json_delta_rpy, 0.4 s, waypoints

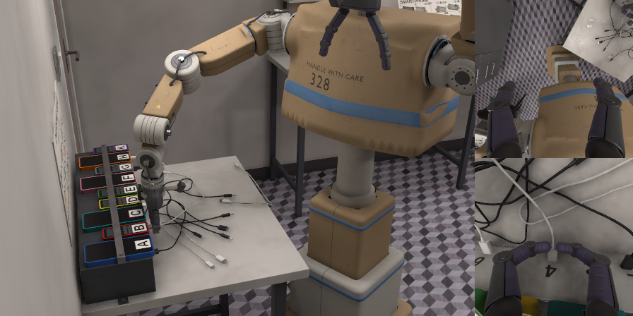R 453 -343 34, -2 -11 -99, 50 86 -11, 7, tips 0 -13 129, 0 11 129. L 256 124 559, 0 0 -100, 0 -100 0, 126, tips 0 75 146, 0 -74 147. Base. Camera 1204 715 870, -64 -63 -44, -69 72 -2

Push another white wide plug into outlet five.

{"right": {"position": {"x": -34.4, "y": 5.9, "z": 25.1}, "rotation": {"roll": 0.9, "pitch": -0.3, "yaw": -2.4}, "grip": 0.12, "thumb": {"thumb_x": 0.0, "thumb_y": -3.4, "thumb_z": 1.4}, "index": {"index_x": 0.0, "index_y": 4.8, "index_z": 1.4}}, "left": {"position": {"x": -0.9, "y": 0.4, "z": 0.3}, "rotation": {"roll": 0.0, "pitch": -0.1, "yaw": 0.0}}, "base": {"forward": -0.2, "left": 0.3, "turn_left": 0.0}}
